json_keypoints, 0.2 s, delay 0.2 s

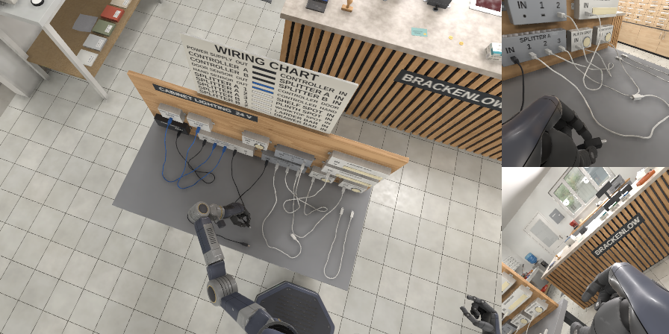R 397 -444 180, 34 93 -14, 94 -35 0, 18, tips 15 23 124, 15 70 125, 6 43 74, -10 40 66, -22 39 60. L 418 429 59, -27 -58 -77, -90 43 0, 1, tips 15 -35 123, 16 -58 124, 7 -45 63, -10 -43 56, -22 -42 51. Base. Camera 248 350 1402, 30 10 -95, 34 -94 0
{"right": {"points": [355.8, -555.7, 197.1, 379.0, -437.7, 180.0, 415.0, -451.0, 180.2], "thumb": [14.8, 23.4, 123.8], "index": [15.3, 70.3, 125.1], "middle": [6.2, 43.2, 74.2], "ring": [-9.9, 39.9, 65.9], "little": [-21.6, 38.8, 59.7]}, "left": {"points": [450.5, 498.4, 151.5, 408.2, 433.9, 58.9, 427.4, 424.9, 58.9], "thumb": [15.5, -35.4, 123.4], "index": [16.3, -58.4, 124.4], "middle": [6.7, -44.8, 63.1], "ring": [-10.4, -42.6, 56.0], "little": [-21.9, -42.0, 50.9]}, "base": [0.0, 0.0, 0.000]}

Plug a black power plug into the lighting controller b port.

{"right": {"points": [356.6, -555.7, 196.6, 379.9, -437.7, 179.6, 415.7, -451.0, 179.7], "thumb": [14.7, 22.8, 123.4], "index": [15.2, 70.0, 125.0], "middle": [6.1, 43.4, 74.5], "ring": [-10.0, 39.8, 65.0], "little": [-21.4, 38.8, 59.7]}, "left": {"points": [458.3, 520.7, 165.6, 438.6, 445.9, 73.4, 458.4, 443.3, 73.4], "thumb": [16.8, -46.4, 120.0], "index": [17.9, -47.5, 120.4], "middle": [6.6, -44.8, 63.0], "ring": [-10.7, -42.8, 55.8], "little": [-21.3, -41.3, 51.2]}, "base": [0.0, 0.1, 0.000]}
